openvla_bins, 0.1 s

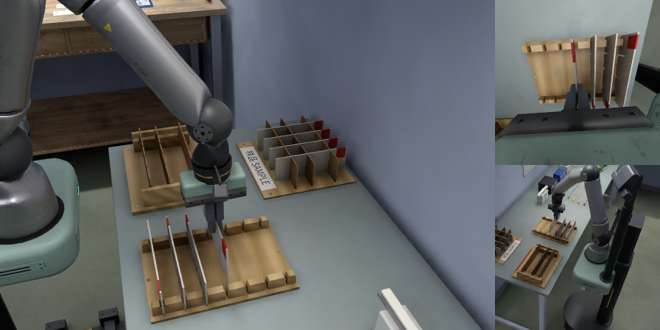R -62 113 877, 0 82 58, -95 18 -25, 2. Base. Camera 725, 1 -82 -58

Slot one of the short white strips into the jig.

124 113 134 129 118 122 0 128 128 128
